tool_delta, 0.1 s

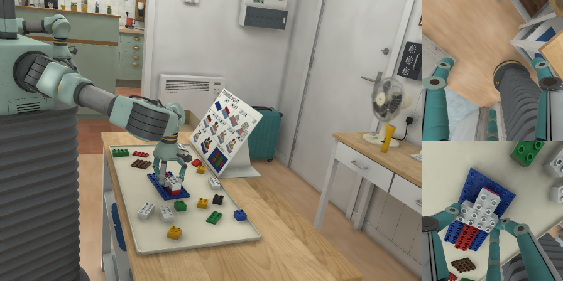R -95 600 1159, -3 100 -1, -90 -3 -44, 40, tips 0 -66 145, 6 7 146, -5 7 146. L -669 419 1757, 0 100 0, 100 0 7, 142, tips 0 82 147, 71 -41 147, -71 -41 147. Base. Camera 648, 4 35 94, 99 -12 0

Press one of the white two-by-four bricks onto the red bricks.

R501501506498500500496t500526500i479485484m521484483 L500501500500500500500 B500500500
